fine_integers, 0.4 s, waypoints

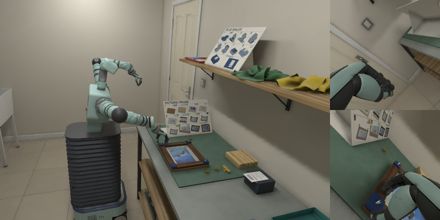R 447 -367 894, 1 2 -100, 100 3 1, 43, tips 12 12 105, 20 67 106, 6 67 105. L 411 361 1155, 1 0 -100, -100 3 -1, 0, tips 12 -36 104, 20 -42 105, 6 -43 105. Base. Camera 7 -1721 1635, 30 90 -33, 95 -30 5
44726,-36680,89379,-21852,-22476,-402,4273,1235,1157,10451,1970,6669,10559,551,6709,10516,41070,36144,115528,-21837,22526,-80,0,1182,-3617,10420,1995,-4156,10540,552,-4342,10480,0,0,0

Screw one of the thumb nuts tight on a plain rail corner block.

49359,-41629,91398,-21242,-23094,-230,4275,1243,1167,10453,1967,6691,10561,548,6727,10517,41027,36193,115539,-21838,22525,-84,0,1206,-3857,10291,1937,-3977,10514,558,-4142,10425,-1,-3,3
